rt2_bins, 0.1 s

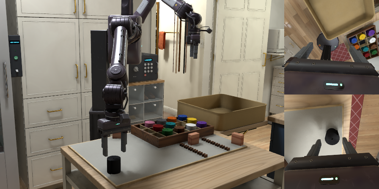R 32 -809 92, 0 0 -100, -84 -55 0, 64. L 441 -55 373, 0 0 -100, 0 -100 0, 110. Base. Camera 108 -1868 523, 2 98 -21, 100 -2 1

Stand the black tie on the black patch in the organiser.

0 128 128 128 128 128 128 107 128 128 128 128 128 128 0 128 128 128
